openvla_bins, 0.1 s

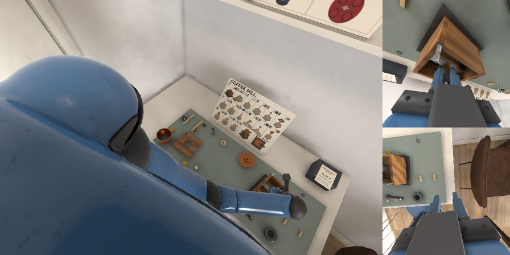R 525 463 543, 16 36 92, 79 51 -33, 32. L 401 306 788, 18 12 98, -92 -32 21, 17. Base. Camera 932, 0 -54 -84

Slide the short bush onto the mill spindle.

128 128 128 128 128 128 86 128 128 128 128 128 128 79 128 128 128
